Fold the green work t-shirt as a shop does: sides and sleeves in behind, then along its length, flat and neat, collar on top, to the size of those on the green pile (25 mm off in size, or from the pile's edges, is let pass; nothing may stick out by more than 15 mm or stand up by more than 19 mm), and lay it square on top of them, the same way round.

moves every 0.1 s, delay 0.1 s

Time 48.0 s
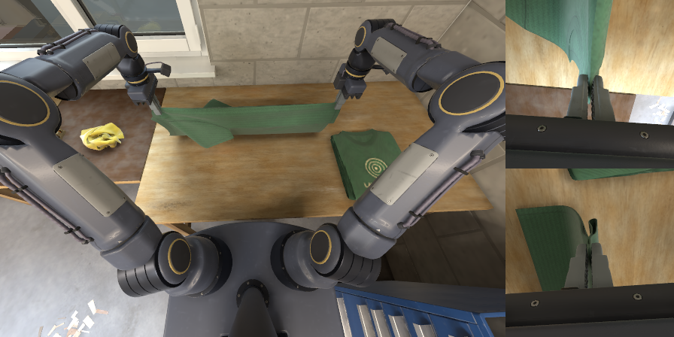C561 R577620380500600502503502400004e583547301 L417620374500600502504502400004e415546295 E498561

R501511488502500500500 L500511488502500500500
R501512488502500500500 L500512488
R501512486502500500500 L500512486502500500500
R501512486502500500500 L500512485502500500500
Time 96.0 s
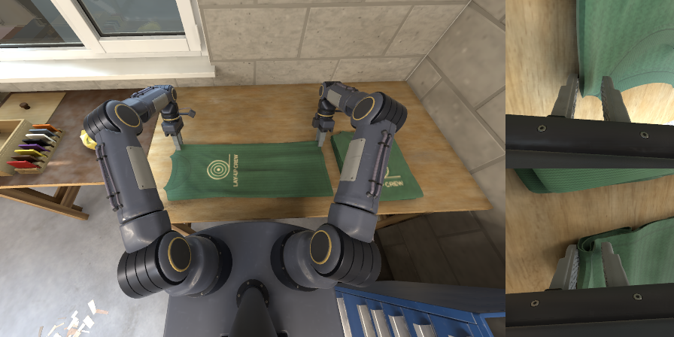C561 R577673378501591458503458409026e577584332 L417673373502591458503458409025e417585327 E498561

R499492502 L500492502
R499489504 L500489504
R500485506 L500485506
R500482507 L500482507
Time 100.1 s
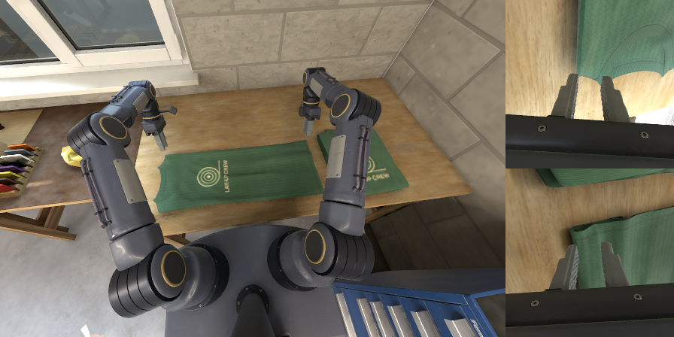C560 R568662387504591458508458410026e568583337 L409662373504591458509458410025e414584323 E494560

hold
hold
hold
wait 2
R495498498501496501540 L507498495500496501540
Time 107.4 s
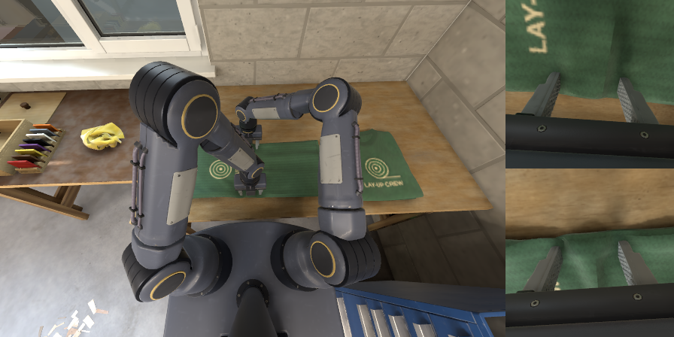C561 R496676376500600500600500504064e547575334 L498676320500600500600500504065e474545300 E498561

hold
R500501498500500500497 L499502499500500500497
hold
R500502499500500500497 L499502499500500500497
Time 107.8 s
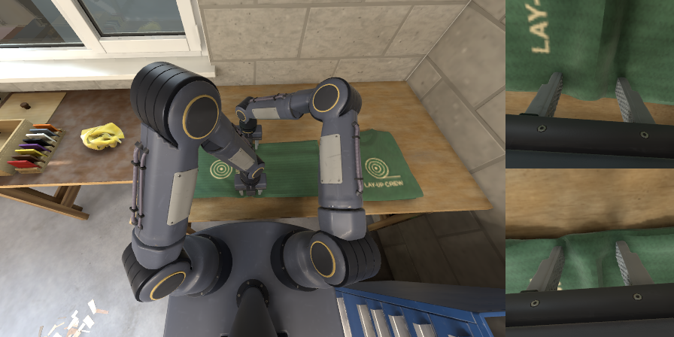C561 R496676376500600501600500503059e547575334 L498676320500600501600500504060e474545300 E498561

hold
R500501499499500500497 L499502499500500500497
hold
R500502498500500500497 L500502499500500500497
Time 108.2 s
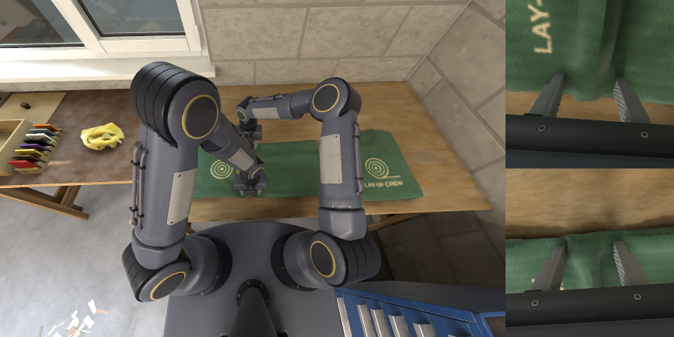C561 R496676376500600500600500503054e547575334 L498676320500600501600500504055e474545300 E498561

hold
R500501499500500500497 L500502499500500500497
hold
R500502499500500500497 L499502499500500500497
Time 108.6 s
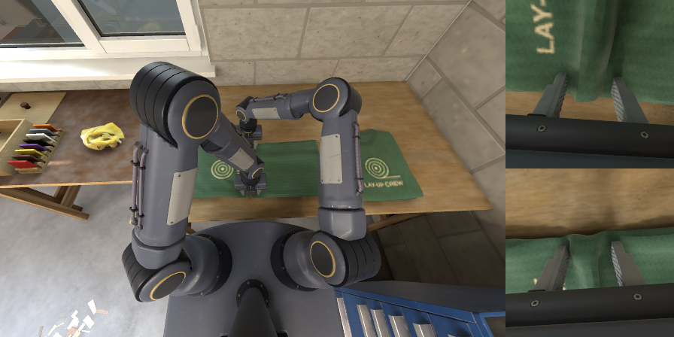C561 R496676376500600501600500504049e547575334 L498676320500600501600500504050e474545300 E498561

hold
R500501498500500500497 L499502498499500501497
hold
R500502499499500500497 L500502499500500500497
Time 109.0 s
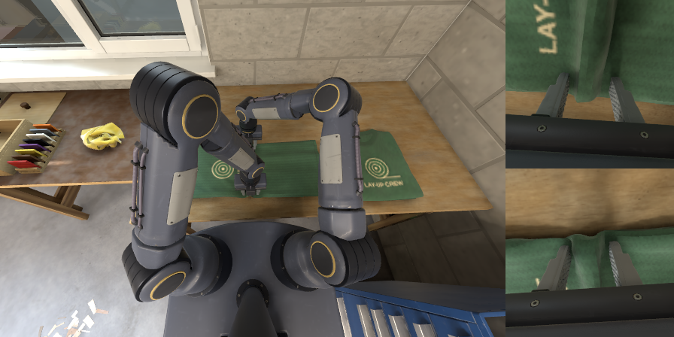C561 R496676376500600501600500504044e547575334 L498676320500600500600500504045e474545300 E498561

hold
R500501498500500500497 L499502499500500500497
hold
R500502499500500499497 L499502498500500500497
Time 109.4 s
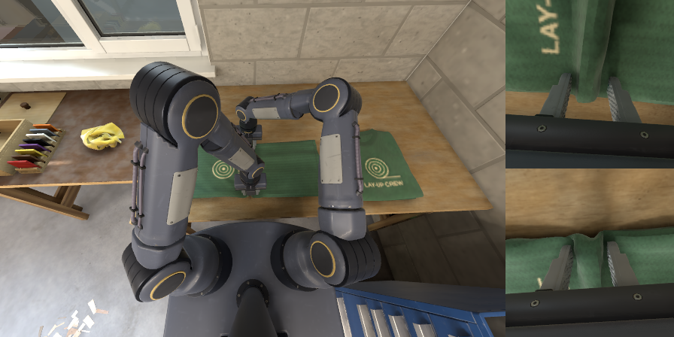C561 R496676376499600500600501504039e547575334 L498676320500600500600500504041e474545300 E498561

hold
R500501499500500500497 L499502499500500500497
hold
R500502499500500500497 L500502499500500501497
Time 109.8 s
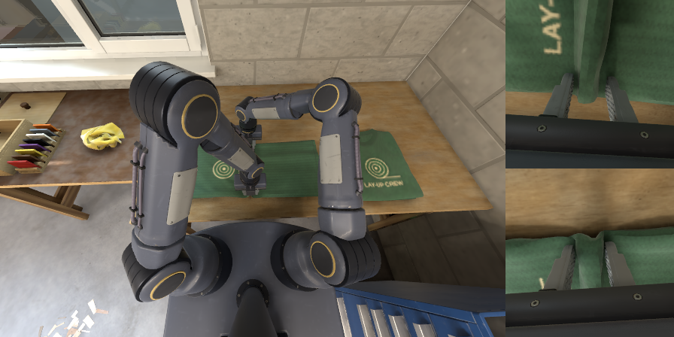C561 R496676376500600500600500504034e547575334 L498676320500600500600500504036e474545300 E498561

hold
R501501498500500500497 L499502499500500500497
hold
R500502499499500499497 L499502498500500500497
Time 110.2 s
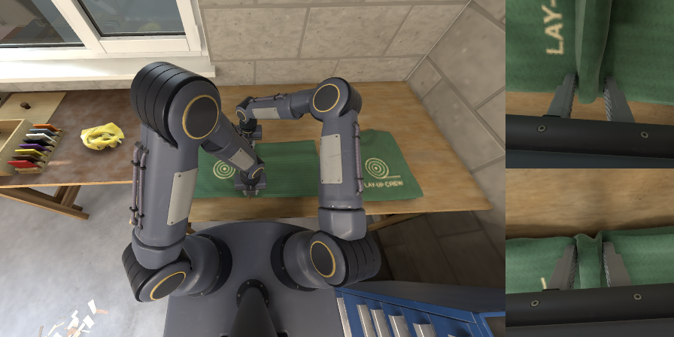C561 R496676376499600501600501504029e547575334 L498676320500600501600500504031e474545300 E498561

hold
R500501498500500500497 L499502499500500500497
hold
R500502499500500500497 L500502499499500500497
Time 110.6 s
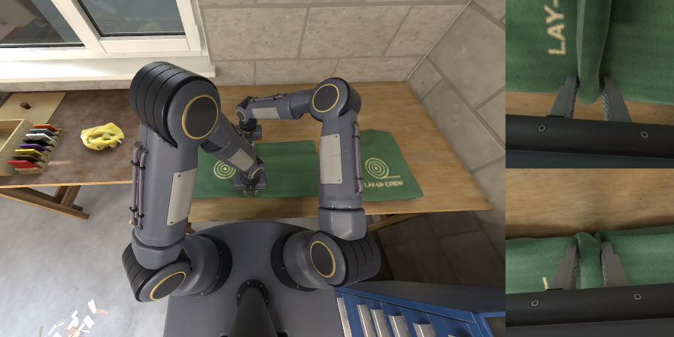C561 R495676376500600500600500504025e547575334 L498676320500600501600500504027e474545300 E498561

hold
R500501499500500500497 L499502499500500501497
hold
R501502499500500500497 L500502498500500500497
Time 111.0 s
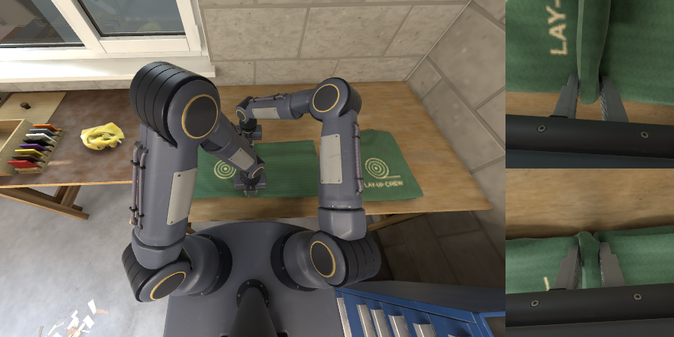C561 R495676376499600500600501504021e547575334 L498676320500600500600500504023e474545300 E498561

hold
R500501498500500499497 L499502499500500500497
hold
R500502499500500500497 L499502499500500500497
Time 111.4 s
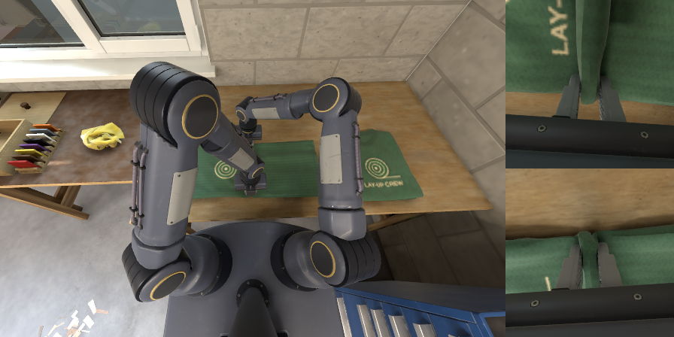C561 R495676376500600501600500504017e547575334 L498676320500600500600500504019e474545300 E498561

hold
R501502499499500500497 L499502498500500500497
hold
R501502498500500499497 L499502499500500501497
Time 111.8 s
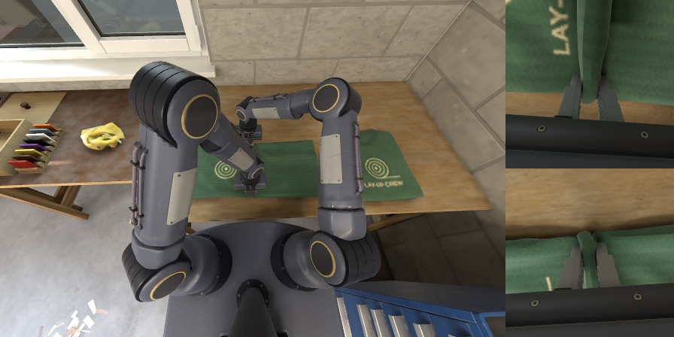C561 R495676376499600500600501504014e547575334 L498676320501600501600499504016e474545300 E498561

hold
L500502498499500500497
R500502499500500500497
L499502499500500500497
